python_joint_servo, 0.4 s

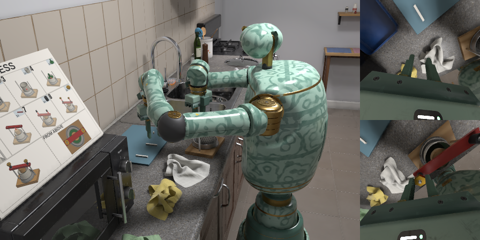R joints 90 3 -66 112 155 -152 -156, 332 26 161, 0 0 -100, -55 -83 0, 27. L joints 102 40 -80 103 140 -126 56, 476 176 159, 1 0 -100, -80 -60 -1, 30. Torso joints 317. Base. Camera 59 1314 726, 24 -89 -39, -97 -25 -4
right.servo_j([1.564, 0.058, -1.155, 1.954, 2.701, -2.659, -2.716])
right.gripper.move(0.027)
left.servo_j([1.785, 0.691, -1.399, 1.806, 2.451, -2.206, 0.980])
left.gripper.move(0.030)
torso.move(0.317)
base.move(0.000, 0.000, 0.000)

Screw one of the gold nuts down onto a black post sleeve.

right.servo_j([1.566, 0.057, -1.156, 1.953, 2.702, -2.657, -2.716])
right.gripper.move(0.044)
